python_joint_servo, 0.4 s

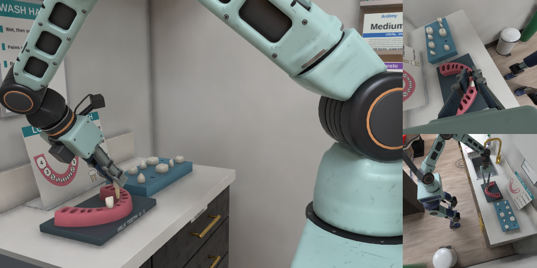R joints -28 45 -28 93 -23 60 119, 529 -107 975, -12 -65 -75, -98 17 1, 14. Torso joints 388. Base. Camera 47 504 1232, 40 -89 -21, -91 -41 -1
arm.servo_j([-0.484, 0.792, -0.489, 1.622, -0.409, 1.043, 2.086])
arm.gripper.move(0.014)
torso.move(0.388)
base.move(0.000, 0.000, 0.000)

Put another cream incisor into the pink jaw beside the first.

arm.servo_j([-0.480, 0.800, -0.487, 1.624, -0.406, 1.031, 2.088])
arm.gripper.move(0.009)
